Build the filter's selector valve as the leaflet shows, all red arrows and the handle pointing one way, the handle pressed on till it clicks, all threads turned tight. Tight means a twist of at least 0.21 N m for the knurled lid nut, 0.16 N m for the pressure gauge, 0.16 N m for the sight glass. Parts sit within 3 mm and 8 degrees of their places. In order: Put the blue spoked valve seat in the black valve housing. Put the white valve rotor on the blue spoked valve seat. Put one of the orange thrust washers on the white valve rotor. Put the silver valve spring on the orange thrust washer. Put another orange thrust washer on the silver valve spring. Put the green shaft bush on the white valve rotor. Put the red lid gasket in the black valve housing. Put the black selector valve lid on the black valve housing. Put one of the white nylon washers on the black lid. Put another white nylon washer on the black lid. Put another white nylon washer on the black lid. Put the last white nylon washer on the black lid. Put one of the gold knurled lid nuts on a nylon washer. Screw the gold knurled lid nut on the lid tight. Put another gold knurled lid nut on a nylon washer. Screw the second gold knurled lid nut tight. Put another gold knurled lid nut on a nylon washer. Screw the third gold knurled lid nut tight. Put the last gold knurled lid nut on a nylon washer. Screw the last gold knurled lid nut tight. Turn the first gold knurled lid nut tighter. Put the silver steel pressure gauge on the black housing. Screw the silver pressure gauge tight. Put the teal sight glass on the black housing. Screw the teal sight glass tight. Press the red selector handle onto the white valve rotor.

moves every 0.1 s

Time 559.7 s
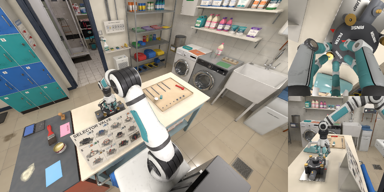C545 R424677393499600500483500599039t500473646i526491647m516523647r484522647l474491647e480559328 E467544

R496499496500482500500
R496499495500481500500
R495499495500481500500
R495499495500482500500
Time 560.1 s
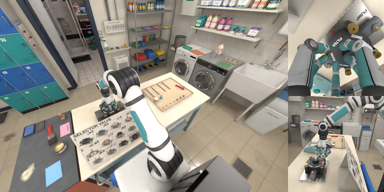C544 R421677392500600499456500590039t500473646i526491647m516523647r484522647l474491647e479559327 E467544

R495499496500482501500
R495499496500481501500
R495499496500481500500
R496499495500481500500
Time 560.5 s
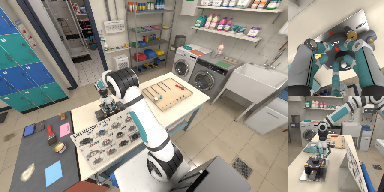C544 R419677390499600499433500574039t500473646i526491647m516523647r484522647l474491647e478560327 E467544

R495498495500482500500
R495498495500482500500
R495499496500481500500
R495499496500481500500
